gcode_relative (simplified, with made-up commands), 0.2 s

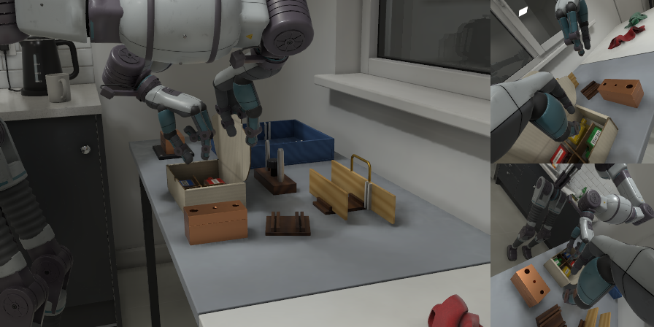R 668 -353 211, 4 21 -98, -66 74 14, 22, tips 21 28 153, 22 87 155, 8 54 93. L 554 -199 129, 27 -4 -96, -94 22 -27, 9, tips 22 -37 153, 23 -79 155, 9 -55 92. Base. Camera 747 -1377 440, -7 96 -27, 100 6 -3

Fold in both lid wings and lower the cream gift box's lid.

T1 G91 G1 X0.0 Y0.0 Z0.0 A0.0 B0.0 C0.0 S21.8
T2 G91 G1 X-9.0 Y4.9 Z2.6 A0.7 B2.2 C-7.1 S8.6
